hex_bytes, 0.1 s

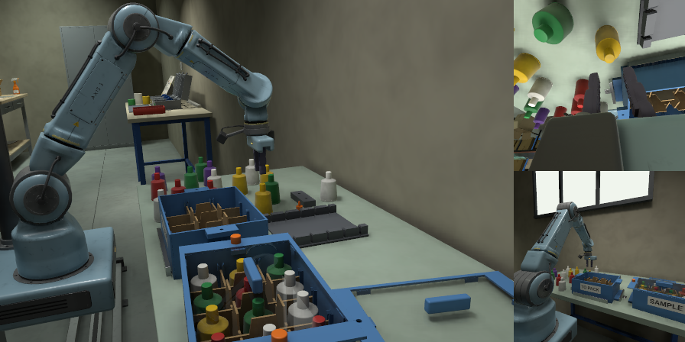R -7 274 1113, 1 100 0, 29 -1 -96, 30. Base. Camera 401, -1 25 97, 100 4 0

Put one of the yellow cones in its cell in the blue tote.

81580F867800800800955800800800
